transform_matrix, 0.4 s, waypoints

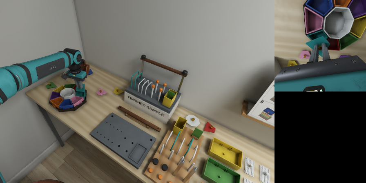R 739 -76 99, 0 0 -100, 14 99 0, 13. Base. Camera 45 -512 764, 73 5 -68, 13 -99 7
matrix: -0.990 0.142 0.001 0.739 0.142 0.990 0.002 -0.076 -0.001 0.002 -1.000 0.099; gripper: 0.013
base: 0.000 0.000 0.000

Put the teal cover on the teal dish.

matrix: -0.981 0.195 -0.005 0.726 0.195 0.981 0.003 -0.073 0.006 0.002 -1.000 0.099; gripper: 0.000
